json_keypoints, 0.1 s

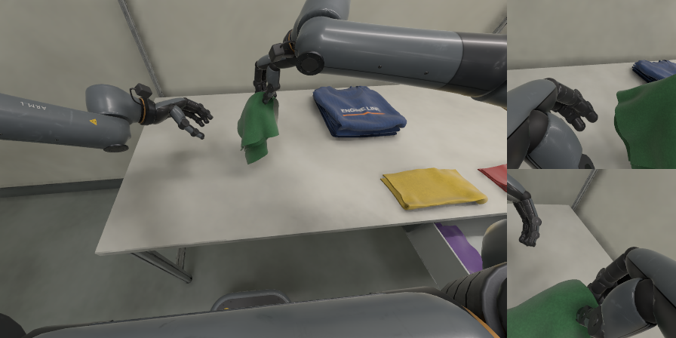R 581 -80 1082, -1 5 -100, 88 47 1, 1, tips 23 43 121, 25 62 126, 6 59 126, -13 51 121. L 577 103 1004, -15 -72 -68, -99 17 4, 62, tips 17 -7 124, 27 -86 125, 6 -86 124, -16 -86 121. Base. Head -5 52. Camera 125 -6 1365, 61 -5 -79, -9 -100 0
{"right": {"points": [583.1, -86.2, 1201.6, 572.2, -84.8, 1081.6, 590.7, -75.0, 1081.9], "thumb": [22.7, 43.3, 121.4], "index": [24.9, 62.3, 125.7], "middle": [5.6, 59.2, 126.4], "ring": [-12.9, 50.8, 120.8]}, "left": {"points": [595.0, 188.8, 1086.1, 536.6, 109.5, 1006.1, 617.8, 95.8, 1002.9], "thumb": [16.9, -7.1, 123.5], "index": [27.1, -85.9, 124.9], "middle": [5.6, -86.1, 124.2], "ring": [-16.1, -85.8, 121.4]}, "base": [0.0, 0.0, 0.000], "head": [-0.086, 0.909]}

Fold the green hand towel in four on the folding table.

{"right": {"points": [585.8, -86.2, 1202.4, 575.2, -85.6, 1082.4, 591.9, -74.6, 1082.7], "thumb": [23.6, 76.2, 101.5], "index": [22.8, 34.0, 112.6], "middle": [5.6, 43.3, 118.0], "ring": [-13.0, 51.2, 120.8]}, "left": {"points": [599.8, 188.2, 1089.7, 538.5, 110.1, 1010.6, 619.6, 94.9, 1006.0], "thumb": [17.0, -7.7, 123.5], "index": [27.1, -85.6, 124.8], "middle": [5.6, -86.3, 124.2], "ring": [-16.2, -86.0, 121.4]}}
